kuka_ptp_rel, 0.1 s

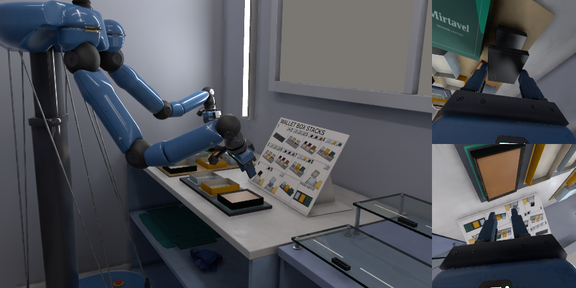R joints 21 28 89 41 -104 -34, 626 -277 139, 35 55 -76, -52 79 33, 33. L joints 43 42 66 19 -108 -90, 552 558 105, 19 -24 -95, 80 60 1, 68. Torso joints 637. Base. Camera 462 -1577 513, 4 98 -21, 100 -4 1

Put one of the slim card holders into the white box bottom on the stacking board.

L: PTP_REL {A1 -2.01, A2 -1.68, A3 3.62, A4 0.20, A5 -0.88, A6 3.35}
L: GRIP(59.3)
